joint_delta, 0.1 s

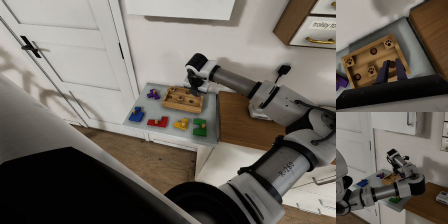R joints 33 100 -85 112 -103 85 76, 751 189 90, 42 3 -91, 7 -100 1, 20. Torso joints 582. Camera 236 42 521, 56 36 -75, 53 -85 0

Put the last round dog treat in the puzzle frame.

R495476484499485455410497
